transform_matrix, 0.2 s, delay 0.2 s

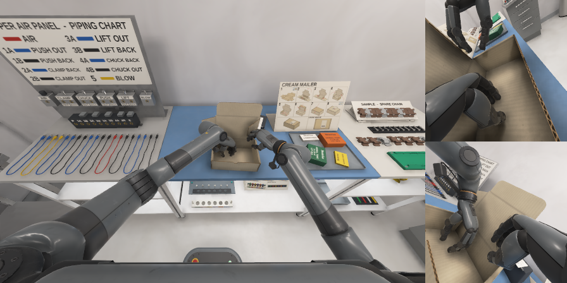R 591 -199 981, 47 29 -83, 71 44 55, 20, tips 17 29 123, 25 66 125, 6 64 125, -14 66 121. L 594 -81 880, -4 3 -100, -33 94 4, 27, tips 17 -25 124, 25 -68 125, 6 -69 124, -15 -69 121. Base. Head 0 49. Camera 124 -1 1516, 66 0 -75, 0 -100 0
right matrix: -0.533 0.705 0.468 0.591 0.846 0.445 0.293 -0.199 -0.001 0.552 -0.834 0.981; gripper: 0.020; thumb: 0.017 0.029 0.123; index: 0.025 0.066 0.125; middle: 0.006 0.064 0.125; ring: -0.014 0.066 0.121
left matrix: -0.942 -0.332 -0.042 0.594 -0.333 0.942 0.026 -0.081 0.031 0.038 -0.999 0.880; gripper: 0.027; thumb: 0.017 -0.025 0.124; index: 0.025 -0.068 0.125; middle: 0.006 -0.069 0.124; ring: -0.015 -0.069 0.121
base: 0.000 0.000 0.000
head: -0.001 0.849

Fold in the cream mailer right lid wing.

right matrix: -0.448 0.724 0.524 0.621 0.894 0.365 0.260 -0.163 -0.003 0.585 -0.811 0.977; gripper: 0.021; thumb: 0.017 0.028 0.123; middle: 0.006 0.066 0.125; ring: -0.015 0.066 0.121
left matrix: -0.941 -0.331 -0.071 0.592 -0.334 0.942 0.042 -0.077 0.053 0.064 -0.997 0.866; gripper: 0.031; index: 0.025 -0.069 0.125; middle: 0.006 -0.077 0.128; ring: -0.014 -0.069 0.121
head: -0.003 0.849
